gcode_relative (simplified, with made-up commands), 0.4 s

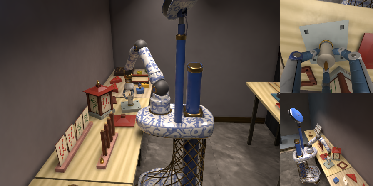R 338 -359 99, -2 -1 -100, 40 92 -2, 37, tips 0 -27 146, 23 13 146, -22 12 146. Base. Camera 6 1474 920, 12 -91 -39, -99 -12 -3

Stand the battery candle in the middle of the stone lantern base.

G91 G1 X-0.4 Y-0.9 Z-13.3 A0.0 B0.0 C0.0 S22.3
